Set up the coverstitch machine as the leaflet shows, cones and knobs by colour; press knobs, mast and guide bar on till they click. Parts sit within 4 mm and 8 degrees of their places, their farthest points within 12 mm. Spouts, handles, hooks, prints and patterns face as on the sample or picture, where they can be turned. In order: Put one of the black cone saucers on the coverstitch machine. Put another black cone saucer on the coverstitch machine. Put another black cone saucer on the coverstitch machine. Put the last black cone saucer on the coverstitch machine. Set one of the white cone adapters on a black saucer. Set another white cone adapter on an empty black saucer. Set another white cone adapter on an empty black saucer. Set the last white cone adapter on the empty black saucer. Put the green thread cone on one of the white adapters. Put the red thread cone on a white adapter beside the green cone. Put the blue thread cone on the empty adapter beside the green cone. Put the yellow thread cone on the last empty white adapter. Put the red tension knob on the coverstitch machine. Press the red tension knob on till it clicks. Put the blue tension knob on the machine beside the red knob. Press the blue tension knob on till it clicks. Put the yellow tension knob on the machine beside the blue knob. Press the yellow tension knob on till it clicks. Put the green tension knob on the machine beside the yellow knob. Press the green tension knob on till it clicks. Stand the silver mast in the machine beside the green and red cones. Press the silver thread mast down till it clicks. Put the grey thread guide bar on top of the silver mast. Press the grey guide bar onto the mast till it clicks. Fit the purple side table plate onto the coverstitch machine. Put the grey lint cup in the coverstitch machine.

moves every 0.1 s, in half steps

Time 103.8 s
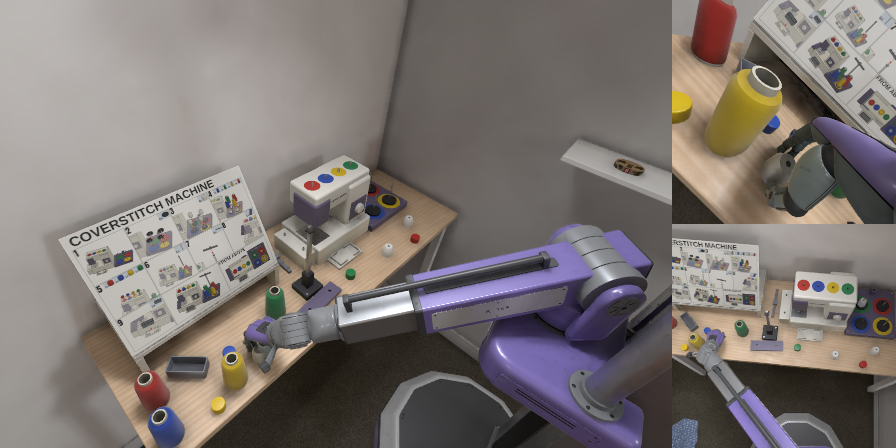C542 R462722368500600500419500559038t515521622i524575623m506574623r491532578l482532570e511663357

R501500502t500508500i500489500m500489500
Rt500507500m500495500
Rt500501499i499497499m500500499
Rt501507498i499497499m500499499r500499498l500500499
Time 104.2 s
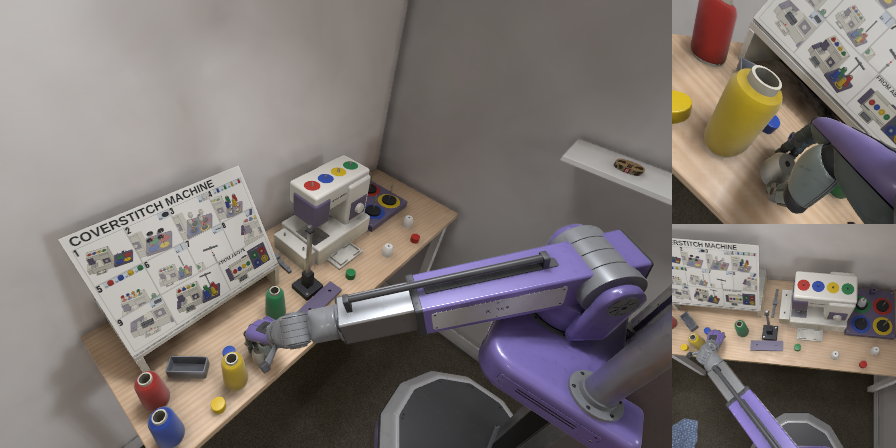C542 R462722369500600500419500559032t515523622i524570623m506570623r491532578l482532570e511663357

R501488502t501511496i499494498m500496498r500499496l501499496
R501464502i499494499
R504438515t501507498i499495499m500497499r500499496l502499496
R507414535r500499496l501500496
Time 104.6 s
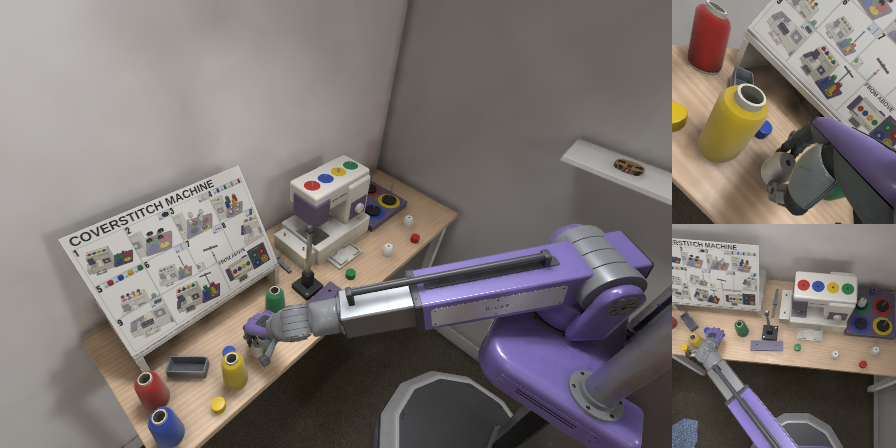C542 R462714370500600500419500559031t515524621i524570623m506569623r492530574l483531565e511658357

R512406557r500499496l501500496
R513404571r500499496l501499496
R515408580t501508498m500497499r500499496l501500496
R515412584t501509498i499494499m500496499r500499496l501500496
